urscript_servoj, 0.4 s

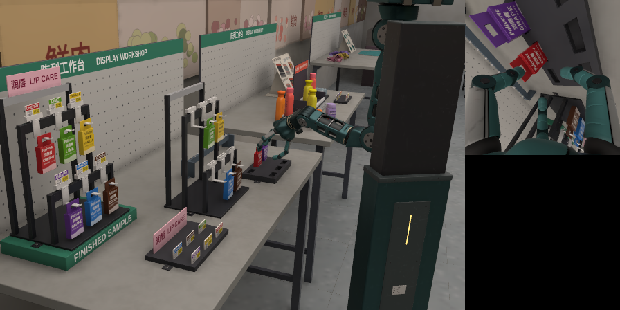R joints -44 -4 108 -29 -45 -113, 415 299 106, 30 51 -81, -95 10 -29, 70, tips 0 -44 152, 37 21 152, -38 22 153. Torso joints 803. Base. Camera -1390 772 700, 93 -17 -32, -17 -98 3
servoj([-0.7625, -0.0692, 1.8764, -0.5148, -0.7823, -1.9773])
rq_move(134)
set_thumb([0.000, -0.044, 0.152])
set_index([0.037, 0.021, 0.152])
set_middle([-0.038, 0.022, 0.153])
set_torso([0.803])
set_base([0.000, 0.000, 0.0000])

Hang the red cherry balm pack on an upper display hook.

servoj([-0.6614, -0.0502, 1.7863, -0.4347, -0.6780, -2.0670])
rq_move(133)
set_thumb([0.000, -0.044, 0.153])
set_base([0.000, 0.000, -0.0005])
